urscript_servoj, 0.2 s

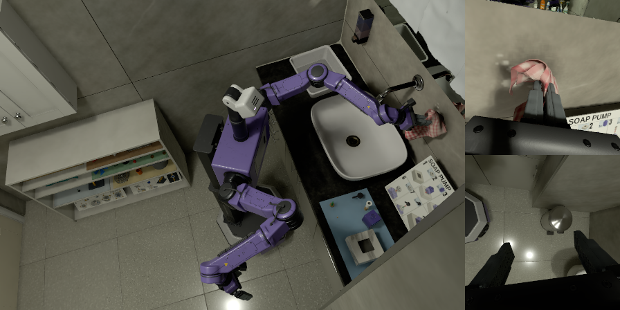R joints 116 9 -103 126 -142 125 135, 192 -570 321, 44 1 -90, 65 -70 30, 94. L joints 109 33 70 71 -124 -58 -87, 800 267 413, 92 23 -32, 25 -97 0, 7. Torso joints 799. Base. Camera 394 -696 1705, -25 43 -87, 95 27 -14
servoj([2.0327, 0.1535, -1.7933, 2.1921, -2.4815, 2.1793, 2.3622]) # right
rq_move(0) # right
servoj([1.9072, 0.5821, 1.2202, 1.2339, -2.1655, -1.0162, -1.5155]) # left
rq_move(235) # left
set_torso([0.799])
set_base([0.000, 0.000, 0.0000])

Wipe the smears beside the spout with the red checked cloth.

servoj([2.0350, 0.1533, -1.7953, 2.1915, -2.4845, 2.1797, 2.3620]) # right
servoj([1.8640, 0.5226, 1.2250, 1.0589, -2.1720, -0.9013, -1.6136]) # left
rq_move(239) # left
set_base([0.000, 0.000, -0.0003])
